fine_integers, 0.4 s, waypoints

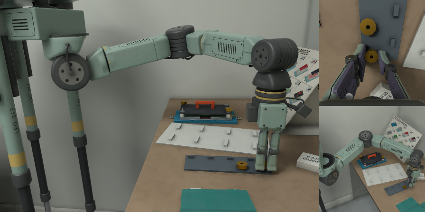R 785 -27 29, 0 0 -100, -20 98 0, 23. Base. Camera 762 -627 339, -36 89 -29, 93 36 -4
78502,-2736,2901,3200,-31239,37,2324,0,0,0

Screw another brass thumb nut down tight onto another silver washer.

77142,948,6227,7170,-30589,18,1455,4,-3,2
